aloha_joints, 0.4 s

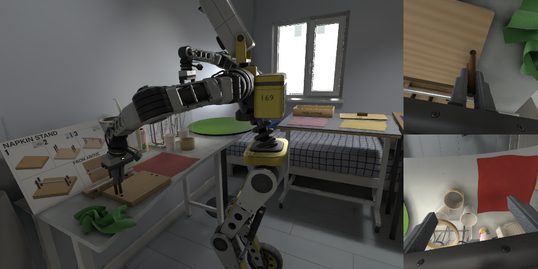R joints 116 43 -92 111 -66 98 -110, 374 -150 1107, 0 0 -100, 0 100 0, 110. L joints 89 71 -111 100 80 -55 23, 453 371 842, 24 -4 -97, 18 98 0, 11. Torso joints 410. Base. Camera -188 1001 1240, 39 -88 -28, -92 -38 -7
[1.548, 1.242, -1.943, 1.754, 1.388, -0.958, 0.393, 0.10, 2.030, 0.747, -1.598, 1.935, -1.151, 1.714, -1.928, 1.00, 0.410, 0.000, 0.000, 0.000]

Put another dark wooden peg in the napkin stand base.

[1.497, 1.214, -1.952, 1.716, 1.371, -0.906, 0.400, 0.00, 2.030, 0.747, -1.598, 1.935, -1.151, 1.714, -1.928, 1.00, 0.410, 0.000, 0.000, 0.000]
